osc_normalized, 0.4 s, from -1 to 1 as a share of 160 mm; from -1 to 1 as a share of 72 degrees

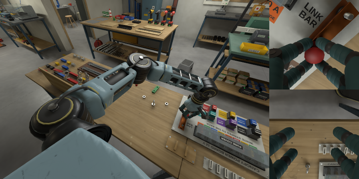R 331 -401 1068, 0 0 -100, -28 96 0, 54, tips 18 -35 131, 19 35 131, -19 35 131, -19 -35 131. L 538 71 930, 0 2 -100, -82 57 1, 3, tips 19 9 130, 19 -10 130, -19 -9 130, -19 9 130. Base. Head 46 46. Camera 110 57 1457, 48 50 -72, 72 -69 0

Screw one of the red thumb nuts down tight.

[-0.002, -0.002, 0.000, 0.000, 0.000, 0.000, 0.03, 0.000, 0.000, 0.000, 0.000, 0.000, 0.000, 0.000, 0.000, 0.000, 0.000, 0.000, 0.000, 0.003, -0.001, 0.006, -0.005, 0.000, 0.680, 0.58, 0.000, 0.035, 0.008, 0.000, -0.043, 0.011, 0.000, -0.061, 0.009, 0.000, 0.052, 0.013, 0.000, 0.000, 0.000, 0.000, 0.000]
